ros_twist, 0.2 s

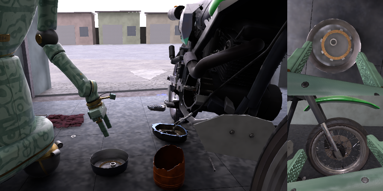R 524 -389 657, 96 27 -7, 28 -92 26, 110. L 356 305 189, 33 14 -93, 31 -95 -3, 80. Camera 805 -558 588, -29 92 -24, 95 30 -1

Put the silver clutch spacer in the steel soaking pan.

right_twist: {linear: {x: 0.000, y: 0.000, z: 0.000}, angular: {x: 0.00, y: 0.00, z: 0.00}}
right_gripper: {position: 0.110}
left_twist: {linear: {x: 0.021, y: 0.012, z: 0.150}, angular: {x: 0.15, y: -0.33, z: 0.00}}
left_gripper: {position: 0.080}
